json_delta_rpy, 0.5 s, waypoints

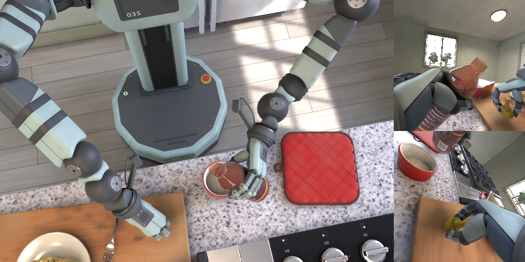R 608 -73 970, -1 0 -100, 74 67 -1, 28, tips 12 15 104, 17 56 105, 4 57 106, -10 50 103. L 570 100 1053, 37 -85 -39, -88 -18 -43, 40, tips 13 -17 103, 17 -74 105, 3 -65 105, -11 -68 101. Camera 736 16 1923, -32 5 -95, 19 98 -2

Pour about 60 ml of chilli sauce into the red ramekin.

{"right": {"position": {"x": -0.3, "y": 0.3, "z": -8.4}, "rotation": {"roll": 0.2, "pitch": -0.2, "yaw": -2.5}, "grip": 0.17, "thumb": {"thumb_x": 2.3, "thumb_y": 26.6, "thumb_z": -7.9}, "index": {"index_x": -0.5, "index_y": -16.1, "index_z": -5.8}, "middle": {"middle_x": 0.5, "middle_y": -10.2, "middle_z": -4.0}, "ring": {"ring_x": 0.0, "ring_y": -0.1, "ring_z": 0.0}}, "left": {"position": {"x": -1.9, "y": 55.1, "z": -17.2}, "rotation": {"roll": 13.9, "pitch": -4.8, "yaw": -2.1}, "grip": 0.31, "thumb": {"thumb_x": 3.8, "thumb_y": -31.7, "thumb_z": -10.1}, "index": {"index_x": 0.1, "index_y": 12.7, "index_z": 0.8}, "middle": {"middle_x": 0.7, "middle_y": 11.1, "middle_z": -3.7}, "ring": {"ring_x": 0.1, "ring_y": 2.7, "ring_z": -0.4}}}
